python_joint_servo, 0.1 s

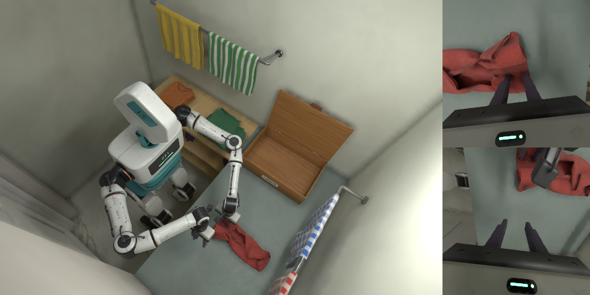R joints 101 32 -97 97 -90 94 -25, 491 -172 968, 9 -17 -98, 100 -1 9, 50. L joints 86 10 -103 70 94 -72 -30, 518 11 825, 0 -9 -100, -100 0 0, 35. Torso joints 355. Base. Camera 682 -361 2303, -27 44 -86, 80 59 5
right.servo_j([1.769, 0.560, -1.698, 1.692, -1.565, 1.644, -0.437])
right.gripper.move(0.050)
left.servo_j([1.509, 0.176, -1.802, 1.229, 1.641, -1.249, -0.530])
left.gripper.move(0.035)
torso.move(0.355)
base.move(0.000, 0.000, 0.000)

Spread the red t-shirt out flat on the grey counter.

left.servo_j([1.503, 0.174, -1.803, 1.225, 1.638, -1.246, -0.532])
